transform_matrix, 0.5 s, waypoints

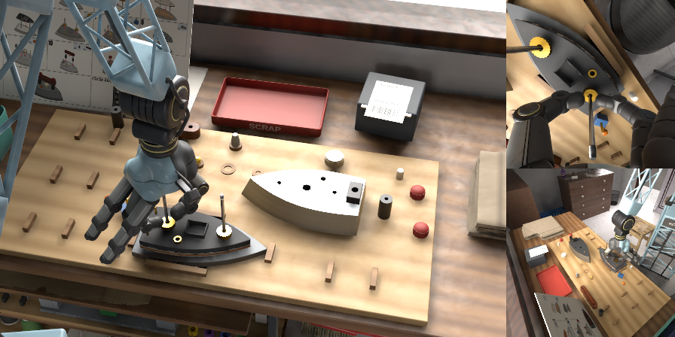R 511 -230 63, -1 3 -100, -49 87 3, 16, tips 0 -21 159, 30 127 154, 0 18 161, -30 126 155. Base. Camera -401 -324 1088, 71 -5 -71, -8 -100 -2
matrix: -0.872 -0.490 -0.009 0.511 -0.490 0.871 0.029 -0.230 -0.007 0.030 -1.000 0.063; gripper: 0.016; thumb: 0.000 -0.021 0.159; index: 0.030 0.127 0.154; middle: 0.000 0.018 0.161; ring: -0.030 0.126 0.155
base: 0.000 0.000 0.000

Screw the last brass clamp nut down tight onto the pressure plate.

matrix: -0.779 -0.626 -0.020 0.510 -0.627 0.779 0.033 -0.229 -0.005 0.038 -0.999 0.055; gripper: 0.019; thumb: 0.000 -0.024 0.162; index: 0.030 0.128 0.154; ring: -0.030 0.125 0.156
base: 0.000 0.000 0.001
